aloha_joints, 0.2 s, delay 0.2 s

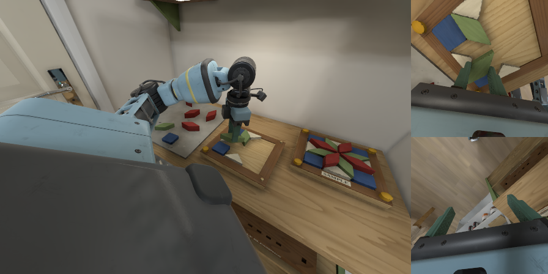R joints 158 35 -86 108 -56 102 -102, 412 -132 1062, 0 0 -100, 0 100 0, 110. L joints 96 77 -44 118 -87 109 25, 421 414 892, 1 0 -100, -24 -97 0, 35. Torso joints 291. Base. Head 68 39. Camera 181 80 1203, 29 72 -63, 93 -37 0
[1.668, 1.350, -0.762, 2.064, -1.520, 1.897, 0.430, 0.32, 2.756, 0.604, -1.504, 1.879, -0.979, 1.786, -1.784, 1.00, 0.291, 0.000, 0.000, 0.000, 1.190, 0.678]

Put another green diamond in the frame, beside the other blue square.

[1.663, 1.343, -0.766, 2.061, -1.529, 1.890, 0.432, 0.00, 2.756, 0.604, -1.504, 1.879, -0.979, 1.785, -1.784, 1.00, 0.291, 0.000, 0.000, 0.000, 1.188, 0.677]
